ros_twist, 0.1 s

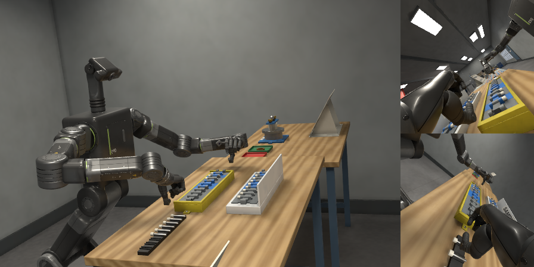R 411 -223 66, 0 20 -98, 0 98 20, 8, tips 18 30 106, 18 64 107, 7 43 74, -9 40 66, -21 39 60. L 476 251 103, 8 -82 -57, -5 57 -82, 22, tips 17 -22 107, 17 -73 108, 7 -44 74, -10 -40 66, -21 -39 59. Base. Camera 1112 -1604 580, -37 91 -18, 93 36 -11

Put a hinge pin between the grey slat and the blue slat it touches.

right_twist: {linear: {x: 0.011, y: -0.297, z: -0.001}, angular: {x: 0.16, y: 0.00, z: 0.08}}
right_gripper: {position: 0.009}
right_thumb: {thumb_x: 0.000, thumb_y: 0.000, thumb_z: 0.000}
right_index: {index_x: 0.000, index_y: 0.000, index_z: 0.000}
right_middle: {middle_x: 0.000, middle_y: 0.000, middle_z: 0.000}
right_ring: {ring_x: 0.000, ring_y: 0.000, ring_z: 0.000}
right_little: {little_x: 0.000, little_y: 0.000, little_z: 0.000}
left_twist: {linear: {x: -0.002, y: -0.003, z: 0.002}, angular: {x: 0.00, y: 0.00, z: 0.00}}
left_gripper: {position: 0.022}
left_thumb: {thumb_x: 0.000, thumb_y: 0.000, thumb_z: 0.000}
left_index: {index_x: 0.000, index_y: 0.000, index_z: 0.000}
left_middle: {middle_x: 0.000, middle_y: 0.000, middle_z: 0.000}
left_ring: {ring_x: 0.000, ring_y: 0.000, ring_z: 0.000}
left_little: {little_x: 0.000, little_y: 0.000, little_z: 0.000}
cmd_vel: {linear: {x: 0.000, y: 0.000}, angular: {z: 0.00}}
